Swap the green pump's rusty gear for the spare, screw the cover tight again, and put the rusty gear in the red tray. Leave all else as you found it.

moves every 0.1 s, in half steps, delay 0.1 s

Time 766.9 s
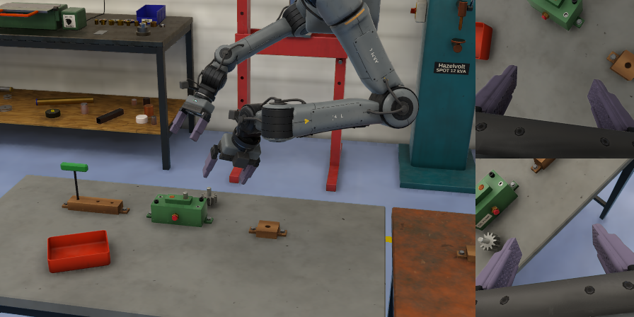C524 R455703747453574452432505573094e552620803 L490687636462587533592531525094e591632619

hold
B501500503
B502501511
B504502522
B507503534
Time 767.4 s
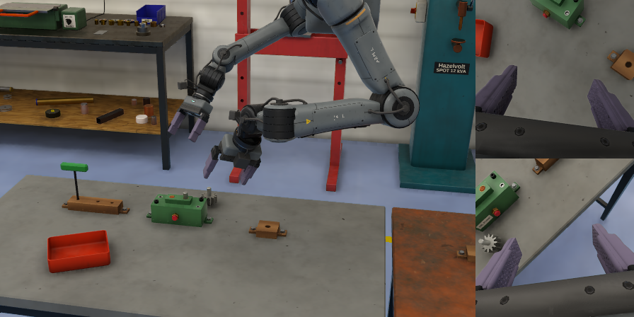C524 R453703744454574451430505572094e550620802 L491687634461586532591531527094e592632619

B509503544
B511504552
B512505559
B513505566
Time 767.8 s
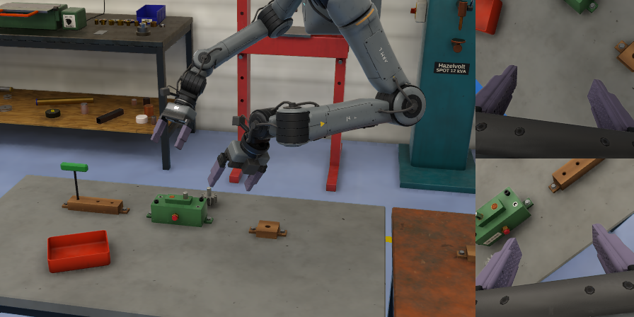C524 R441703726462574445421505561094e531621798 L494687622457586526587531539094e596632622

B514506571
B515506575
B515506577
B515506577
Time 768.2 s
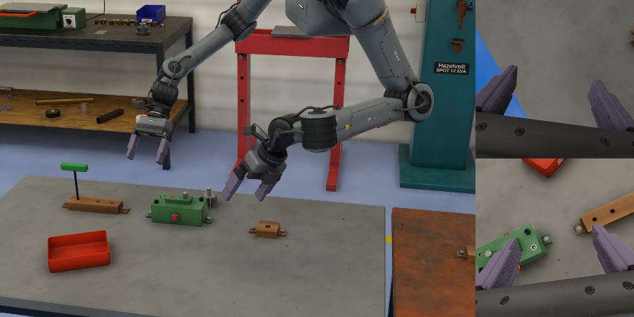C524 R428703694475574437409505542094e500621785 L503687605452586516576531558094e602632628

B515507574
B514506571
B513505567
B512505561
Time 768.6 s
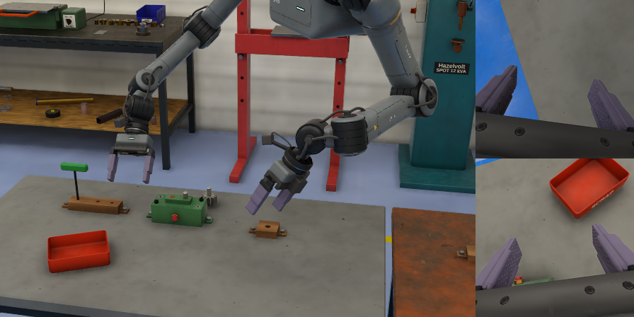C524 R423703660490574433402505520094e472621765 L516686591450586505560531573094e607632635

B511505553
B509504544
B507502535
B504501524
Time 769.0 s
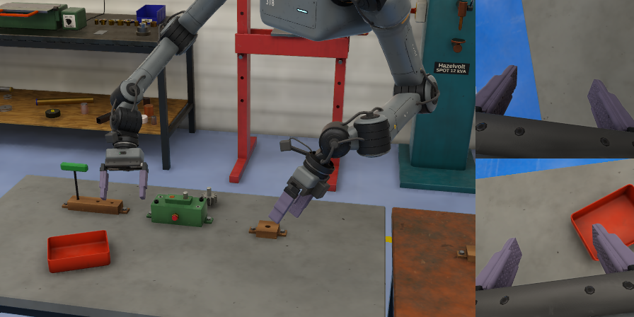C524 R424703636501574433400505504094e455621746 L527686582450586497548531582094e610632641

B502501513
hold
hold
hold
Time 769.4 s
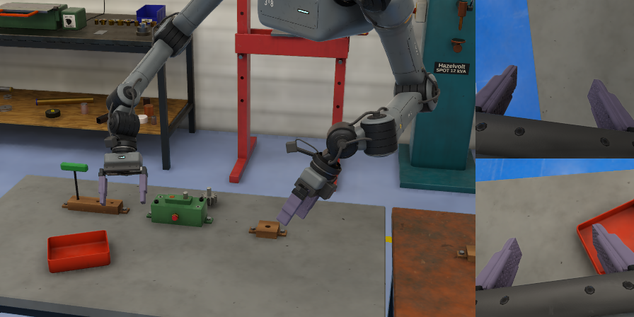C524 R424703631503574433400505501094e450620740 L529687581450586495545531584094e611632643

hold
hold
R489498514502510497460
R476498532507520492460
R458496554513534487460
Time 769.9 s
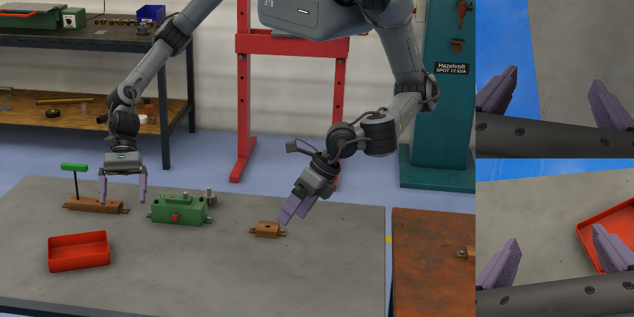C524 R423703632502574433400506504094e451620742 L529687581450587495545531584094e611632643

R445494569517548482500
R440494581518554481466
R439492583518554481500
R438494584519554479500
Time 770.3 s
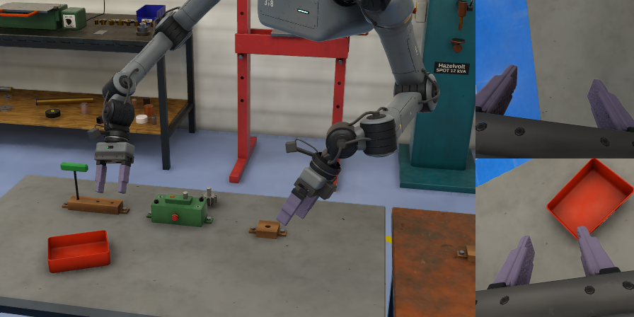C524 R412702647491582444409515538054e451617749 L529687581450586495545531584094e611632643

R439492583519556479500
R438492584519556479500
R440494585518554481500
R444492583518554481500
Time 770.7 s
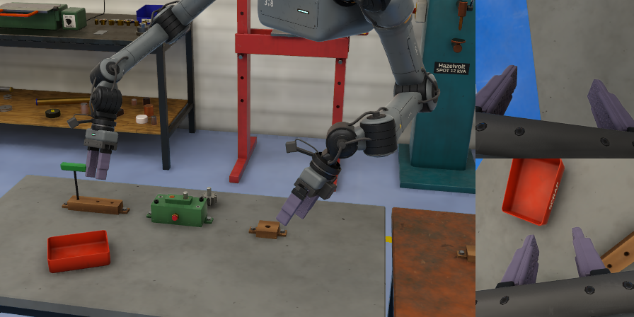C524 R399700666485591462436520574046e449613752 L529687581450587495545531584094e611632643

R446492579519554479500e484496479
R448496576519554479500
R455498571519556479500
R457498568519556479500
